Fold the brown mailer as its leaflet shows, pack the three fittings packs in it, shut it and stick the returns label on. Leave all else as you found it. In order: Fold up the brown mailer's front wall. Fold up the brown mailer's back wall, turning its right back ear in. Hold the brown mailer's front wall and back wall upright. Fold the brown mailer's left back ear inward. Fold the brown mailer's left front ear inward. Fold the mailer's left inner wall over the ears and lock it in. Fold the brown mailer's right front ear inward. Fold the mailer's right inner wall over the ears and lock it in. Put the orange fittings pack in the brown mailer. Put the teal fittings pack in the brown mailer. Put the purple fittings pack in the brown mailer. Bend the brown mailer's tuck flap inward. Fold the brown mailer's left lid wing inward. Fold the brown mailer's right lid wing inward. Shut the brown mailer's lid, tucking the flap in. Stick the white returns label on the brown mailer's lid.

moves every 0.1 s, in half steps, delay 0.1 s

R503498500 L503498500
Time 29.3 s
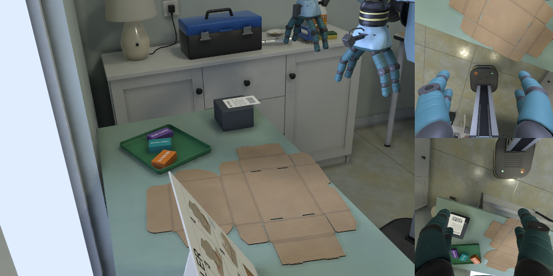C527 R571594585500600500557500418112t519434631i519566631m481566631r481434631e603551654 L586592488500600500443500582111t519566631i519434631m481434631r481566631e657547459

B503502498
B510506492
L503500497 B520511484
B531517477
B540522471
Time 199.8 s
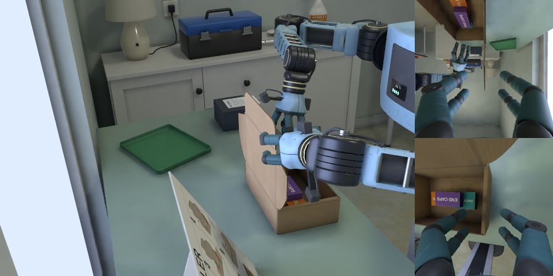C527 R543639507481594472472522593055t519465631i519535631m481535631r481465631e560587598 L531602438478534591403499477053t519535631i519465631m481465631r481535631e619592379

R496530496 L499498514500500503500
R495542494t500505500i500495500m500495500r500505500 L499500520t500495500i500505500m500505500r500495500
R493546493t500505500i500495500m500495500r500505500e491510487 L498500521t500495500i500505500m500505500r500495500
R493546493t500505500i500495500m500495500r500505500 L498500521499500501500t500495500i500505500m500505500r500495500
R495544494t500505500i500495500m500495500r500505500 L496498522t500495500i500505500m500505500r500495500
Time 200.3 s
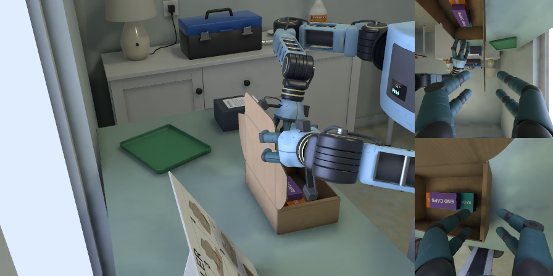C527 R542644506481594472472522593044t519470631i519530631m481530631r481470631e559589597 L530602440478534591403498477042t519529631i519470631m481470631r481530631e618592379

R497530497t500505500i500495500m500494500r500505500 L498498524t500495500i500505500m500505500r500495500
R501516499t500504500i500495500m500494500r500505500 L498498524t500495500i500505500m500505500r500495500
Rt500504500i500495500m500494500r500505500 L498498524t500495500i500505500m500505500r500495500
Rt500504500i500495500m500494500r500505500 L498498524t500495500i500505500m500505500r500495500
Rt500504500i500495500m500494500r500505500 L498498524t500495500i500505500m500505500r500495500
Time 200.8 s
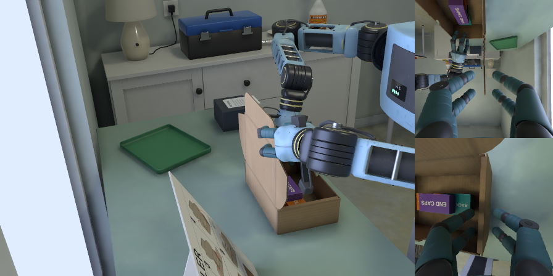C527 R541650505481594472472522593030t519478631i519523631m481522631r481477631e558591596 L529602444477535591403498477027t519521631i519478631m481478631r481522631e616592380

R500500500t500504500i500495500m500494500r500505500 L496500522t500495500i500505500m500505500r500495500
Rt500504500i500495500m500494500r500505500 L496500522t500495500i500505500m500505500r500495500
Rt500504500i500495500m500494500r500505500 L499500523500500506500t500495500i500505500m500505500r500495500
Rt500504500i500495500m500494500r500505500 L508500517495500524500t500495500i500505500m500505500r500495500
Rt500504500i500495500m500494500r500505500 L517500512491500546500t500495500i500505500m500505500r500495500
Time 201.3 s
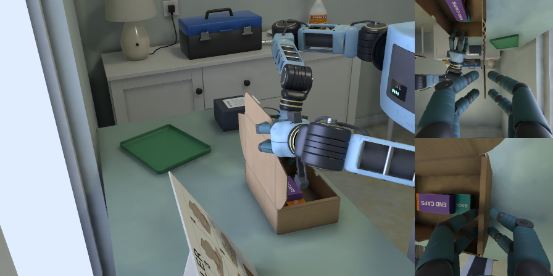C527 R541650504481594472472522593015t519484631i519515631m481513631r481485631e558591596 L528602449477534591403497477010t519512631i519485631m481485631r481515631e615593380

R503502500t500504500i500495500m500499499r500505500 L524504508485500563500t500495500i500505500m500505500r500495500
R503504500t500504500i500495500m500500499r500500499 L527506505484500572500t500495500i500505500m500505500r500495500
R503508500t500501500i500499500m500496499r500502499 L527508505483500573500t500496500i500501500m500505500r500499500
R501510501t500509496i500485493m500481492r500516493 L524512505481500574500t500497500m500505500r500499499
R501510501t500518490i500472483m500469482r500529484 L521516505481500574500t500496498i500511496m500507497r500489496e549516488
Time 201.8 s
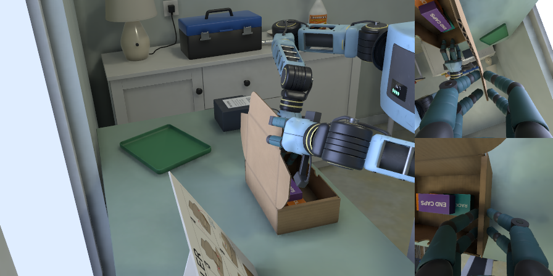C527 R541651505480594472472522593008t519488631i519512631m481511631r481487631e558591596 L532603451463530588414454479002t519505631i519487632m481492631r481514633e625596377

Rt500524486i500465475m500463474r500536476 L520518506483500576500t500487492i500526486m500520488r500472486e546518491
Ri500466476 L518522505483500576500t500480487i500538476m500529478r500460475e543520493
Ri500467477 L515524505483500576500t500479486i500540472m500527479r500459472
L513526502481500574500i500538473m500525480
Rm500465476r500535476 L510528502481500574500i500537474
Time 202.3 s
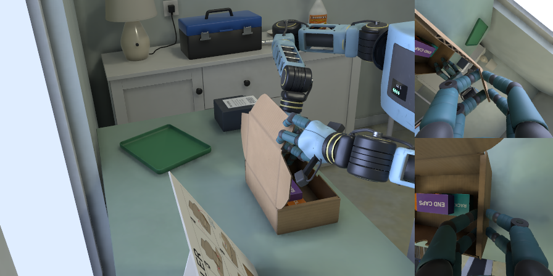C527 R541651505480594472471522593004t519489630i519509630m481509630r481489630e558591596 L535605452451519585445418486000t519503629i519490631m481500628r481513632e633598375

L507532502481500574500r500461473
L503532500481500574500
L500534500481500574500
L499534499483500573500i500535476m500525481
L496534498483500573500
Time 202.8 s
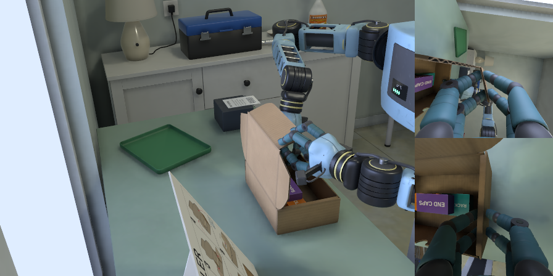C527 R541651505480594472471522593004t519489630i519509630m481509630r481489630e558591595 L537609452445502584493400499000t519504630i519491631m481500628r481512632e637607377

L494532497485498569500
L496526498489498551500
hold
Li500533476r500462474
L499510499
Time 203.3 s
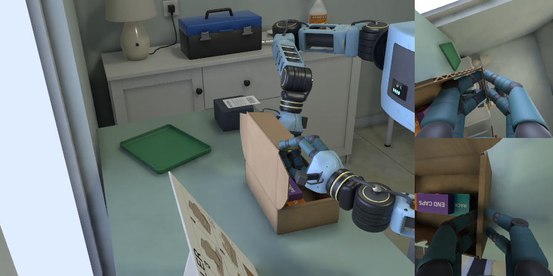C527 R541651505480594472471522593004t519489630i519509630m481509630r481489630e558591595 L536613452447488584535407508000t519505630i519492631m481500628r481512632e638620381

hold
hold
L500502500504500480500t499482490i500526484m500520486r500470483
L501496499509500462500t500494497i500509496m500507496r500489496
L501490499512500448500t500501500i500499500m500499500r500501500
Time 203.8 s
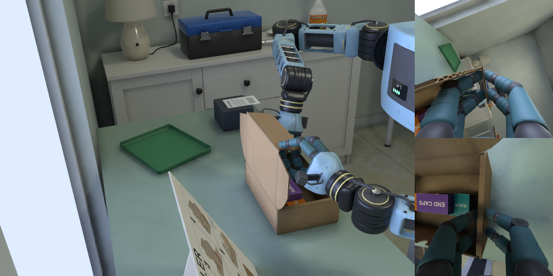C527 R541651505480594472471522593004t519489630i519509630m481509630r481489630e558591595 L536613452447489584533406508000t519506630i519492631m481499628r481512632e638618381

L503486500514500441500t500503500i500496500m500497500r500503500
L503482497515500437500t500504499i500494500m500496500r500505499
L503480494515500434500t499517500i500483500m500481502r500515499
L500478489515500431500t499525499i500480500m500475502r500522497
L499476482516500428500t499519500m500478502r500520497
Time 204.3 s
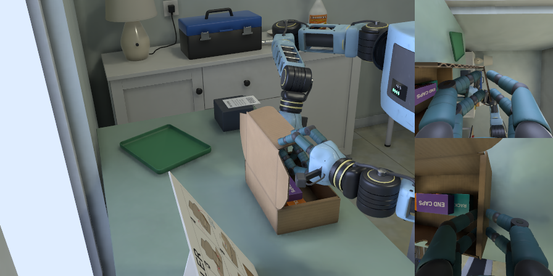C527 R541651505481594472471522593004t519489630i519509630m481509630r481489630e558591596 L537610451445502584493400498020t519519631i519482631m481488630r481524632e637607376

L500474470517500427500t500508500r500511498
L502474460516500426500t500500501r500498501
L504476439516498428500m500497500r500493501
L505480422516498428500r500493501
L501490415522492433500t500499500
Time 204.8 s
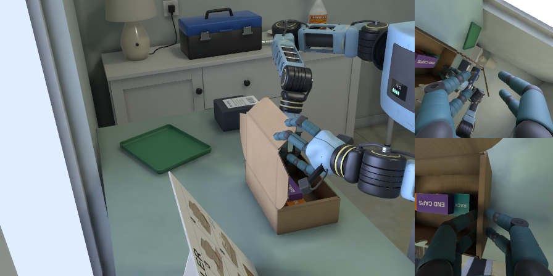C527 R541651505481594472471522593004t519489630i519509630m481509630r481489630e558591596 L537606444451519585446417487045t519531631i519470631m481471631r481534631e637598375

L492502418530482435500
L482516424538472441500
L474526431540462446500
L470534435542456448500
L467536438543454449500
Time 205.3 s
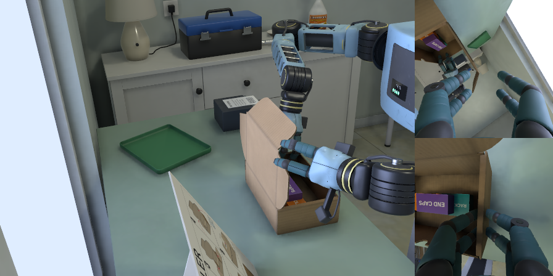C527 R541651505481594472471521593004t519489630i519509630m481509630r481489630e558591596 L535607429448521583422448464045t519531631i519470631m481470631r481531631e639597374

L466540439543454449500
L464542443540456452500
L463548457533464462500
Rt500523486m500466477r500536475 L464554476524472473500e480508502
L463558496515484484500
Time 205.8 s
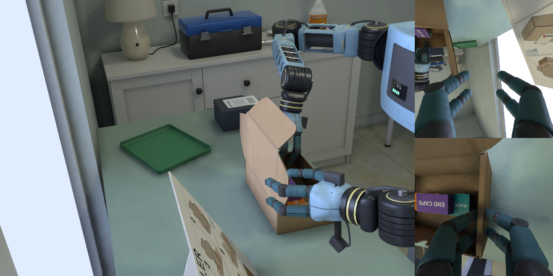C527 R541651505481594472471521593004t519489630i519509630m481509630r481489630e558591596 L527615416431520570427490432045t519531631i519470631m481470631r481531631e641597374

L464558506
L476544509
L488526508499498499500
hold
hold
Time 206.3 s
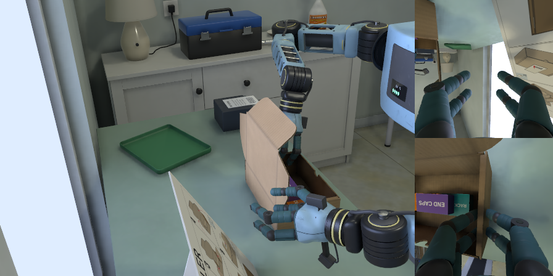C527 R541651505481594473471521593004t519489630i519509630m481509630r481489630e558591596 L521625416428520566432500427045t519531631i519470631m481470631r481531631e636600375

hold
hold
L501498513500500503500
L500496527
L501496537498500504500
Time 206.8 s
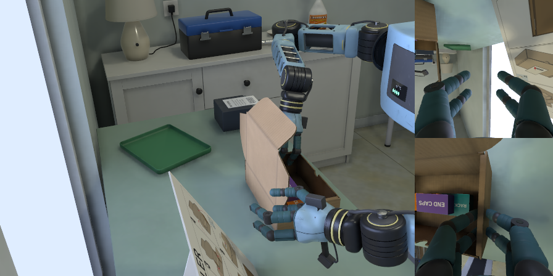C527 R541651505481594473472521593004t519489630i519509630m481509630r481489630e558591596 L521625417428520566432499426045t519531631i519470631m481470631r481531631e636600375

L504496540498498504500
L517498536498496504500
L531500531500492503500
L551500529501488501500
L568502532500486500500
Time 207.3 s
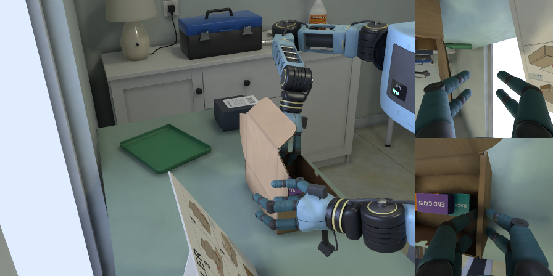C527 R541651505481594473471521593004t519489630i519509630m481509630r481489630e558591596 L523625424425519564435497424045t519531631i519470631m481470631r481531631e637600375

L572502545500492500500
L564504555500502500500m500497501
L543502561500520500500m500495501
L523502558499536501500
L506500551497550500500m500495501
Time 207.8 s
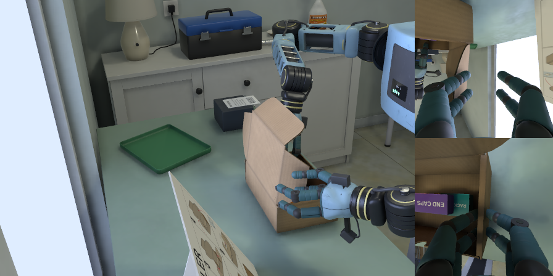C527 R541651505481594473472521593004t519490630i519509630m481509630r481489630e558591596 L535625434428518566432497427044t519531631i519470631m481471631r481531631e646598374

L497500547497558500500
L490500545496562498500m500495501
L484502547496564498500
L477502551496560498500m500493501
L475500553496554498500
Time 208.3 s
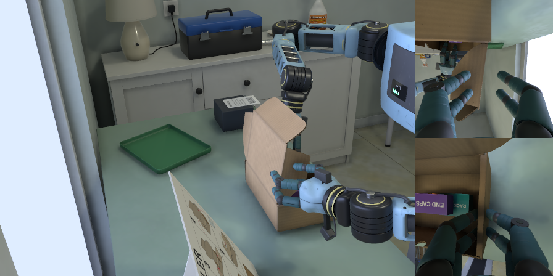C527 R541651505481594473472521593004t519490630i519509630m481509630r481490630e558591596 L534626442457520588410497457044t519531631i519470631m481472631r481531631e634603376

L481500542497536500500m500493501
L491498525497520500500
L497498511
L498498504500502500500m500499500
Lm500501500
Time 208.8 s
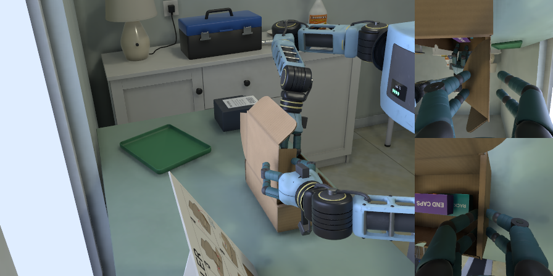C527 R541651505481594472472521593004t519490630i519509630m481509630r481490630e558591596 L531626448476521595403496477044t519531631i519470631m481465632r481531631e619606381

hold
L501500501m500502500
Lm500503500
Lt500488500i500512500m500511500r500488500
L500500506500498500500m500512500
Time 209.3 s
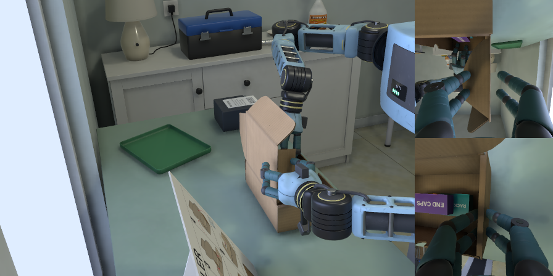C527 R541651505481594472472521593004t519490630i519509630m481509630r481490630e558591596 L531626448476521595403496476044t519530631i519470631m481467631r481530631e619606381

L497500508t500487500i500512500m500513500r500488500
L497500511t500499499i500501499m500502499r500499499
L498498513500498500500t500497498i500504498m500508497r500494497
L500498511500496500500i500504498m500508497r500494498
L500498511t500494498i500507498m500510497r500492498
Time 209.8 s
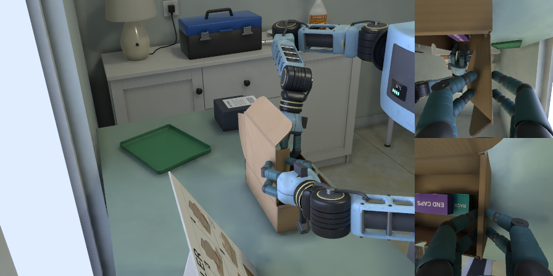C527 R541651505481594473472521593004t519490630i519509630m481509630r481490630e558591596 L531626449475521595403496475021t519519630i519482630m481476631r481520630e619606381

L498500510i500506499m500510498r500492499
L498500513500498500500t500495499i500506498m500509498r500492498
L498500513500498500500t500495499i500507498m500509498r500492498
L500500511t500494499i500508498m500509498r500492498
L498500507t500494498i500509497m500510497r500491497
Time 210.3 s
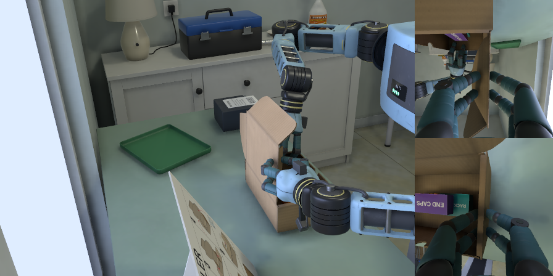C527 R541651505481594473472521593004t519490630i519509630m481509630r481490630e558591596 L530625451473520594404496473009t519513629i519488628m481484629r481513629e619606381

Lt500493498i500509497m500510497r500491497
Lt500493498i500510496m500510497r500491497
L499500501t500493498i500511495m500509496r500492497
Lt500493498i500512495m500509496r500492497
hold
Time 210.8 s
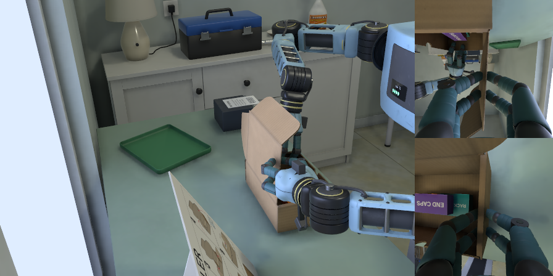C527 R541651505481594472472521593004t519490630i519509630m481509630r481490630e558591596 L529626451473520594404496473001t519509628i519492628m481489628r481508627e618607381

hold
L500498503i500512494m500509497
Lm500508497r500493498
hold
Rm501466478r501536474 Lt500495498i500510495m500507497r500495498
Rt500517491i500474484m500473485r500529482 L503500497500498500500t500497499i500507496m500505498r500496498
Rt500506497i500490496m500490496r500511495 L514500479t500499500i500503499m500502500r500499500
Rt500499500i500501500m500501500r500499500 L524500456500496500500t500501500i500499500m500499500r500501500
Rt500497500i500503500m500503500r500497500 L531498433499492501500t500503500i500497500m500497500r500503500
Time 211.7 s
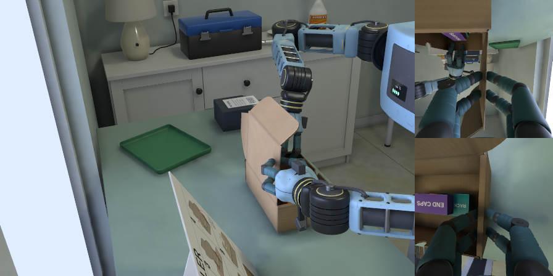C527 R541651505481594472472522593005t519488630i519509630m481509631r481489631e558591596 L530626450472521594404497473002t519509629i519491629m481489629r481509629e620606380

Rt500497500i500506500m500505500r500496500 L533498421497490503500t500505500i500495500m500495500r500504500
Rt500483501i500520501m500520500r500483500 L538500432485498511500t500518501i500482502m500482501r500518501
R501496501t500479500i500519501m500521500r500481500 L546502452472508520500i500483502m500484501r500520501
R504474507t500487500m500515500r500486500 L558504477453520532500t500513501i500486501m500488501r500515501
R507450513t500497500m500506500r500494500 L567506493440528541500t500505501i500492501r500507501
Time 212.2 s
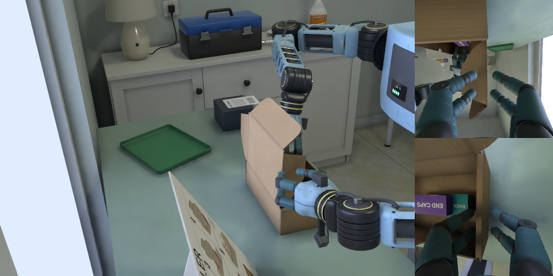C527 R541652504481594472472522593036t519472631i519524631m481525631r481475631e558592596 L536626438469525592405490470031t519525630i519478630m481475630r481523630e629603377

R505432520497502497500r500499500 L573506503430534548500t500502501
R502426526492506491500 L573506509427538551500
R484434536480520478500 L567508511427540548500
R468444545467532465500 L559512514429542547500
R454454553456544456500 L547514519429546544500
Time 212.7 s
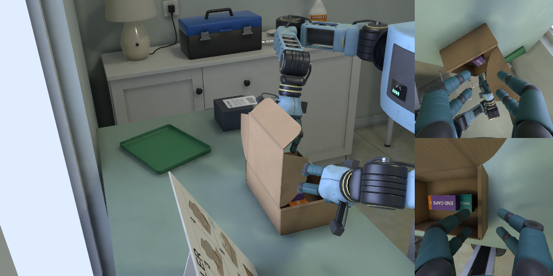C527 R540639509485593467479529593045t519469631i519531631m481531631r481469631e565588604 L551628437475559577413452509044t519530631i519470631m481470631r481530631e639595374

R450462557451548450500 L534516525429550544500e486482499
R447466560448552447500 L523520531428556542500
R445468559447554446500 L513524534428558540500
R444468554447554446500 L506526536426560535500
R444470549448554447500 L501528537428560534500
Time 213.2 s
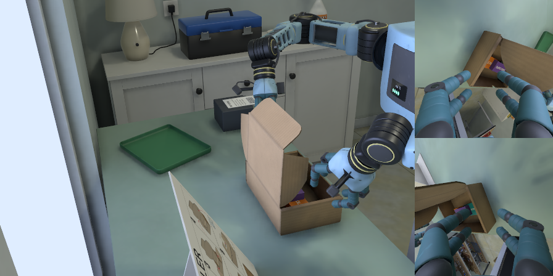C527 R531632518500582443520556580045t519469631i519531631m481531631r481469631e575590613 L557633442477582552438447558044t519530631i519470631m481470631r481530631e635593374

R443476539448554447500 L500530535432556533500
R440482526450556446500 L497534532438552530500
R436488510450556443500 L496542525454538524500
R435492497451558441500 L492552518471524516500
R434494487453558443500 L491560511
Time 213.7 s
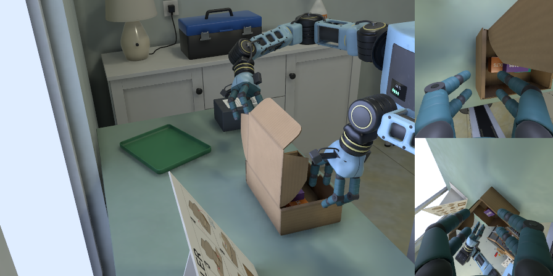C527 R518627525499553415572559537045t519469631i519531631m481531631r481469631e580592616 L556641448472594518479475594044t519530631i519470631m481470631r481530631e619595379

R436496483454558442500 L491562508
R436496480454558442500 L496546504499502501500
R436498480454558442500
R436498480456556443500
R441498481457552447500
